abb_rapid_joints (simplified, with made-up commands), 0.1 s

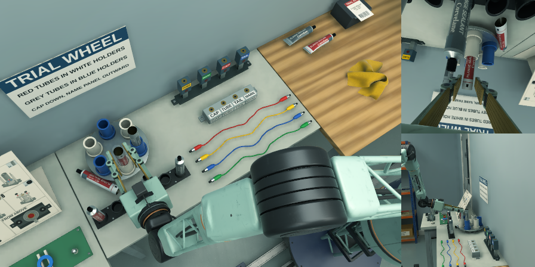R joints -66 64 94 74 -65 159, 684 746 1074, 95 0 -31, 0 100 0, 44. Torso joints 333. Base. Camera 263 751 2099, 31 -24 -92, -53 -85 4
MoveAbsJ [-66.0,64.4,94.4,74.0,-64.8,158.5], v10, fine, tool0;
g_MoveTo 43.9;
Set_torso [332.5];
Set_base [0.0,0.0,0.0];

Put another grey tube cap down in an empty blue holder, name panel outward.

MoveAbsJ [-67.1,63.3,95.9,75.0,-65.2,158.7], v80, fine, tool0;
